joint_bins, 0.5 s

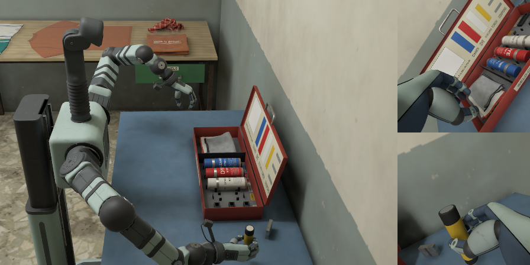R joints 124 62 5 95 -42 7 3, 587 -355 102, 55 79 -26, 82 -57 1, 21, tips 13 21 104, 18 54 105, 3 55 105, -10 55 102. L joints 161 74 55 129 74 -6 -44, 425 298 225, 9 -2 -100, -98 17 -9, 23, tips 13 -21 104, 18 -57 105, 3 -57 105, -11 -57 103. Torso joints 660. Base. Camera 316 -1406 1132, 8 85 -52, 100 -8 3

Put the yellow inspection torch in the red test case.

165 122 109 137 132 109 105 18 128 128 128 128 128 128 128 128 128 128 128 128 128 128 128 128 128 128 128 73 128 128 128 128 128 128 128 128 128 128 128 128 128 128 128 128
